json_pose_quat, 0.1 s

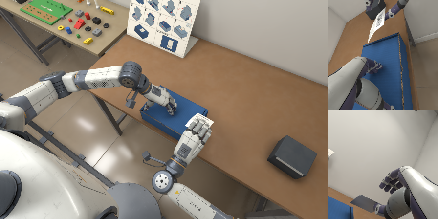R 469 -165 954, 89 -2 -45, 45 -6 89, 35, tips 15 22 124, 21 72 125, 4 72 125, -12 72 121, -27 74 109. L 485 19 880, -6 6 -100, -44 90 8, 96, tips 15 12 123, 21 -106 124, 1 -105 125, -13 -107 122, -28 -103 103. Base. Camera 177 -250 1588, 40 31 -86, 55 -83 -5
{"right": {"position": [0.469, -0.165, 0.954], "rotation": [0.365, 0.622, 0.582, 0.375], "gripper": 0.035, "thumb": [0.015, 0.022, 0.124], "index": [0.021, 0.072, 0.125], "middle": [0.004, 0.072, 0.125], "ring": [-0.012, 0.072, 0.121], "little": [-0.027, 0.074, 0.109]}, "left": {"position": [0.485, 0.019, 0.880], "rotation": [0.020, 0.225, -0.974, -0.036], "gripper": 0.096, "thumb": [0.015, 0.012, 0.123], "index": [0.021, -0.106, 0.124], "middle": [0.001, -0.105, 0.125], "ring": [-0.013, -0.107, 0.122], "little": [-0.028, -0.103, 0.103]}, "base": [0.000, 0.000, 0.000]}

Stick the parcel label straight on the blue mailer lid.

{"right": {"position": [0.487, -0.219, 0.965], "rotation": [0.365, 0.623, 0.581, 0.375], "gripper": 0.034}, "left": {"position": [0.473, 0.023, 0.890], "rotation": [0.029, 0.222, -0.973, -0.048], "index": [0.021, -0.105, 0.124], "middle": [0.005, -0.098, 0.127], "ring": [-0.013, -0.106, 0.122], "little": [-0.029, -0.105, 0.102]}}
